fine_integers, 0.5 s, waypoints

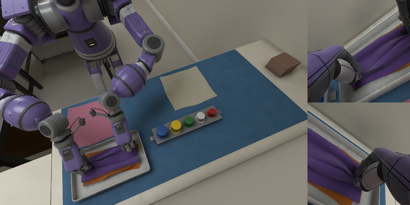R 648 -158 41, 3 0 -100, 100 0 3, 0, tips 17 42 123, 22 57 126, 4 55 126, -12 50 121. L 623 18 38, 3 1 -100, -100 -1 -3, 0, tips 14 -53 121, 21 -64 125, 4 -65 124, -12 -62 122. Base. Camera 867 122 674, -53 12 -84, 35 93 -9
64799,-15835,4118,22082,22069,285,0,1712,4240,12275,2220,5736,12569,378,5497,12551,-1243,4979,12133,62255,1825,3752,-22098,21964,-219,0,1406,-5265,12126,2072,-6377,12499,389,-6526,12364,-1212,-6198,12186,0,0,0

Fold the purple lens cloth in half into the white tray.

64903,-15774,2988,22178,22236,132,0,1818,6203,11386,1966,4277,11945,439,4724,12161,-1243,4972,12133,62574,1808,2903,-22215,22070,-35,0,1734,-6049,11773,2020,-5633,12299,399,-6459,12339,-1213,-6193,12188,2,0,0
